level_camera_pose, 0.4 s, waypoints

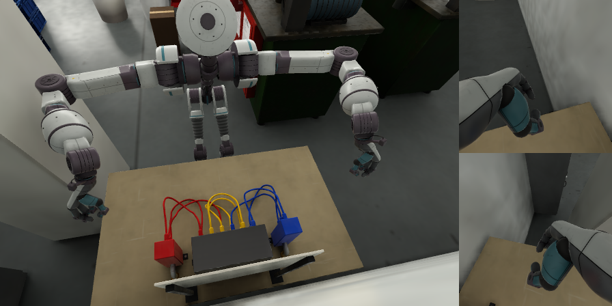R -488 864 265, 44 79 -43, -90 41 -16, 16, tips 24 33 133, 26 84 135, 8 54 93. L 596 849 458, -27 80 -54, -89 -42 -17, 16, tips 24 -33 133, 25 -84 135, 9 -54 93. Base. Camera 1069, 2 83 56, 100 -3 0
R378716316544579457410541484016t500500500i500500500m500500500 L649712365473580446411458483016t500500500i500500500m500500500 B500500500

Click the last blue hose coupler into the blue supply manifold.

done
